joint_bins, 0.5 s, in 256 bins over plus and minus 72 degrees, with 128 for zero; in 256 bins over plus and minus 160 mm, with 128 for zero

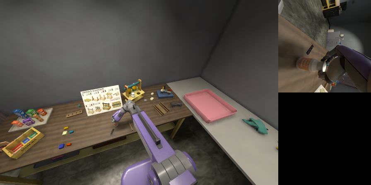R joints -5 75 61 54 -83 -160, 566 217 109, 44 51 -74, -76 65 0, 27, tips 15 24 122, 24 65 123, 6 65 122, -8 29 72, -17 30 63. Torso joints 691. Base. Camera 35 145 897, 70 -23 -67, -31 -95 0

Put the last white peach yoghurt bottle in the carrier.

128 136 120 127 123 135 33 128 128 128 128 128 128 128 128 128 128 127 124 128 128 125 128 128 128 128
